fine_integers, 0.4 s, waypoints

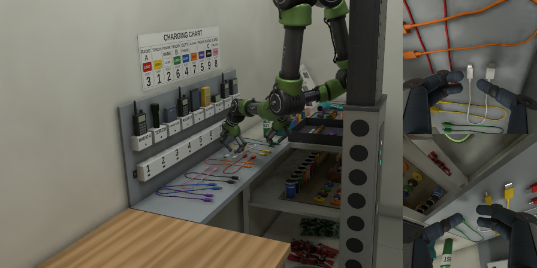R 305 -204 42, 32 -17 -93, 56 83 4, 21, tips 0 -20 129, 12 18 131, -12 18 131. L 451 -49 31, -4 -11 -99, 98 -19 -1, 21, tips 0 20 130, 12 -18 130, -12 -18 130. Base. Camera -336 1610 646, 48 -83 -27, -87 -48 -6
30514,-20416,4161,8144,26511,-1041,2094,0,-1962,12931,1152,1842,13099,-1151,1842,13099,45133,-4856,3147,23753,19563,-1494,2097,0,1970,12964,1152,-1838,13021,-1152,-1838,13021,0,0,0

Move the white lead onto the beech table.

30520,-20427,4158,8141,26506,-1046,2041,0,-1921,12979,1152,1868,13112,-1152,1869,13112,44808,-5211,-346,23661,18906,-2231,2083,0,1988,12973,1151,-1863,13033,-1152,-1863,13033,0,11,1
